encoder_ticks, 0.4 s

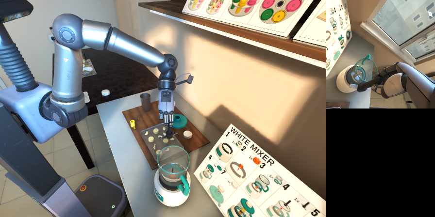R joints 170 10 -54 104 146 74 -64, 201 -503 324, 0 0 -100, -93 -37 -1, 5, tips 12 28 104, 20 50 106, 5 42 105, -8 36 47. Torso joints 756. Base. Camera -191 -677 726, 70 35 -62, 44 -90 -1
3981,2159,1429,3234,3704,2895,1322,5,12,28,104,20,50,106,5,42,105,-8,36,47,756,0,0,2048

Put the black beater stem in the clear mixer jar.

3955,2219,1284,3134,3737,2920,1275,0,14,41,100,18,38,102,5,41,104,-8,37,47,756,0,0,2048
